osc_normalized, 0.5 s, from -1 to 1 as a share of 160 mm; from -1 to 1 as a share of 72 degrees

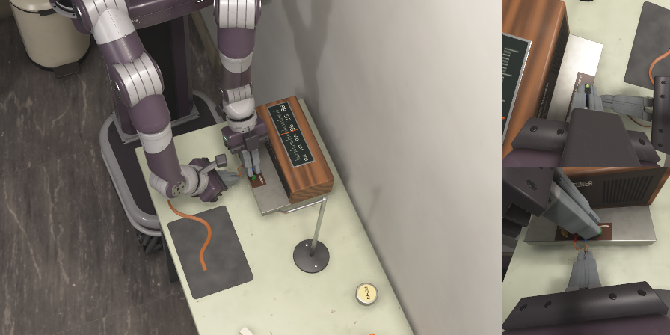R 443 8 22, -10 72 -69, 99 13 -1, 1. L 450 59 50, 48 -1 -88, 2 -100 2, 8. Camera 1291 -375 1782, -43 22 -88, 41 91 3

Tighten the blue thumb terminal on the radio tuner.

[0.000, -0.004, 0.000, 0.000, 0.000, 0.000, 1.00, -0.006, -0.013, 0.001, 0.008, -0.003, -0.588, 0.99]
